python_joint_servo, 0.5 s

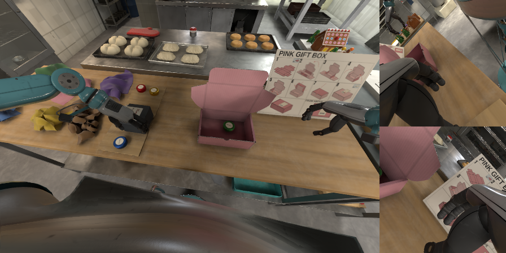R joints 74 87 -75 120 73 -44 19, 453 -359 173, 8 3 -100, 94 34 9, 44, tips 15 17 124, 21 76 125, 4 76 125. L joints 85 83 -95 119 118 -55 -66, 340 282 125, 1 -5 -100, -4 100 -5, 80, tips 15 1 124, 21 -94 125, 4 -94 125. Torso joints 347. Base. Camera 124 14 541, 54 11 -83, 19 -98 0
right.servo_j([1.290, 1.524, -1.317, 2.095, 1.275, -0.764, 0.329])
right.gripper.move(0.044)
right.move_thumb(0.015, 0.017, 0.124)
right.move_index(0.021, 0.076, 0.125)
right.move_middle(0.004, 0.076, 0.125)
left.servo_j([1.477, 1.454, -1.659, 2.084, 2.051, -0.955, -1.155])
left.gripper.move(0.080)
left.move_thumb(0.015, 0.001, 0.124)
left.move_index(0.021, -0.094, 0.125)
left.move_middle(0.004, -0.094, 0.125)
torso.move(0.347)
base.move(0.000, 0.000, 0.000)

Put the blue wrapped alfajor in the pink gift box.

right.servo_j([1.290, 1.523, -1.317, 2.094, 1.274, -0.765, 0.329])
right.move_thumb(0.015, 0.018, 0.124)
left.servo_j([1.392, 1.554, -1.662, 1.888, 2.182, -1.119, -1.577])
